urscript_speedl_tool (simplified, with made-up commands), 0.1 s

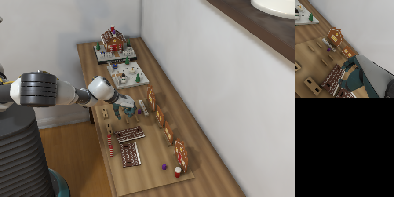R -77 830 965, 1 100 0, 87 -1 50, 31, tips 15 24 125, 24 70 126, 6 70 126, -10 40 66, -22 39 59. Base. Camera 955, 2 60 80, 100 -3 0

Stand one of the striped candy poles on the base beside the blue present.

speedl(in_tool([0.000, 0.000, 0.000, 0.00, 0.00, 0.00]), a=5)
rq_move(173)
set_thumb([0.000, 0.000, 0.000])
set_index([0.000, 0.000, 0.000])
set_middle([0.000, 0.000, 0.000])
set_ring([0.000, 0.000, 0.000])
set_little([0.000, 0.000, 0.000])
set_base([0.037, 0.117, -0.46])
